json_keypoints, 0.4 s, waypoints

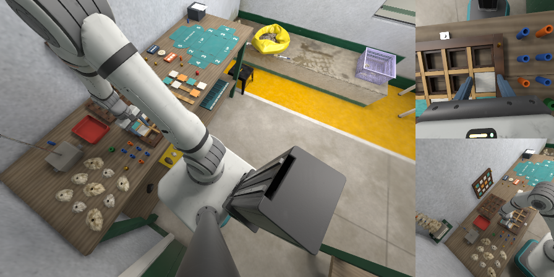R 437 55 855, -22 -8 -97, -18 98 -4, 56. Base. Camera -38 104 1486, 26 -32 -91, -77 -63 0
{"arm": {"points": [463.9, 63.9, 972.0, 443.9, 17.2, 856.8, 430.4, 92.0, 854.0]}, "base": [0.0, 0.0, 0.000]}

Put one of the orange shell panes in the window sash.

{"arm": {"points": [462.8, 51.0, 991.3, 443.5, 4.2, 876.0, 430.0, 79.1, 873.0]}, "base": [-0.1, 0.0, 0.001]}
